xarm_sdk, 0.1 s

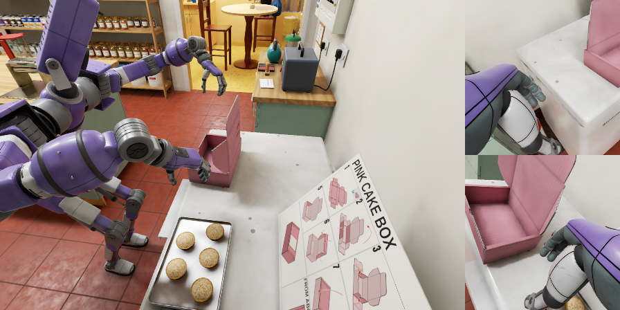R 586 -212 130, -9 13 -99, 82 57 -1, 63, tips 14 8 125, 21 86 125, 4 86 125, -13 86 121. L 545 344 141, -9 -33 -94, -97 26 0, 64, tips 15 -7 125, 21 -86 125, 4 -86 125, -13 -86 122. Base. Camera 777 -663 593, -10 77 -63, 99 13 0
right.set_servo_cartesian([586.0, -212.3, 129.9, -179.7, -9.0, 124.6])
right.set_gripper_position(554)
right.move_thumb(14.5, 8.4, 124.7)
right.move_index(20.8, 85.9, 125.1)
right.move_middle(4.2, 86.0, 125.1)
right.move_ring(-12.9, 86.2, 121.4)
left.set_servo_cartesian([544.6, 343.9, 140.8, 179.9, -19.9, -104.9])
left.set_gripper_position(564)
left.move_thumb(15.0, -7.4, 124.5)
left.move_index(21.1, -86.2, 125.3)
left.move_middle(4.1, -86.0, 124.9)
left.move_ring(-12.6, -86.3, 121.8)
base.move(0.0, 0.0, 0.0)

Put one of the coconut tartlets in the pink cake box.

right.set_servo_cartesian([595.3, -223.3, 129.7, -179.7, -8.0, 125.0])
right.set_gripper_position(556)
right.move_thumb(14.6, 8.5, 124.7)
right.move_index(20.8, 85.8, 125.1)
right.move_middle(4.4, 86.8, 125.7)
right.move_ring(-12.8, 86.3, 121.4)
left.set_servo_cartesian([544.5, 343.9, 140.7, 179.8, -20.0, -104.8])
left.move_thumb(15.3, -7.1, 124.4)
left.move_index(21.1, -85.8, 125.3)
left.move_middle(4.1, -85.2, 125.0)
left.move_ring(-12.6, -86.2, 121.7)
base.move(-0.1, -0.1, 0.0)
